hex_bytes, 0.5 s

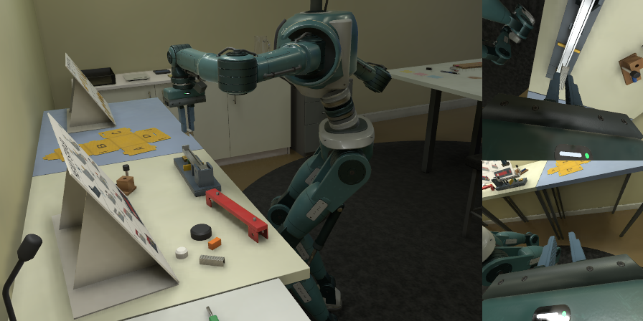R 242 399 1856, -76 47 -46, -52 0 86, 25. L -174 384 1243, 0 100 0, -89 0 -46, 12. Base. Camera 524, -1 37 93, 100 4 0

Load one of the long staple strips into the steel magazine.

800800800800800800C627367EA9DB7FB801947EA2800800800
